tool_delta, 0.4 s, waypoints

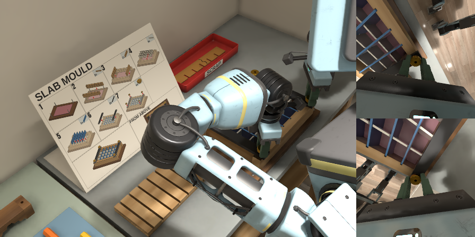R 366 881 973, 0 100 0, -3 0 100, 26. L 199 881 780, 0 100 0, 7 -1 -100, 26. Base. Camera 971, -2 70 71, 100 2 0

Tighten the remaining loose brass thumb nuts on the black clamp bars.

R500500500500500601474 L500500500500500601474 B500500500
